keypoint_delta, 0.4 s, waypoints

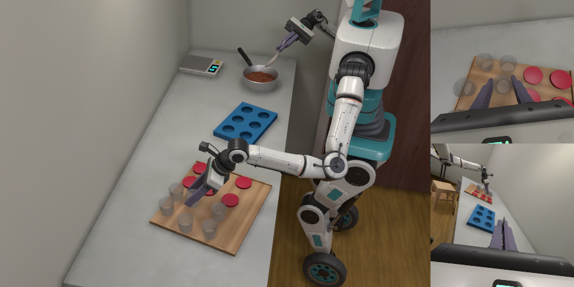R 288 866 1728, -67 24 -70, -73 -40 56, 3. L -73 1047 1014, -57 82 6, 11 0 99, 51. Base. Camera 1091, 1 63 78, 100 -1 0

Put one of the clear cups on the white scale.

R500500500497498503503502497 L500479500499500496501500505 B500500500
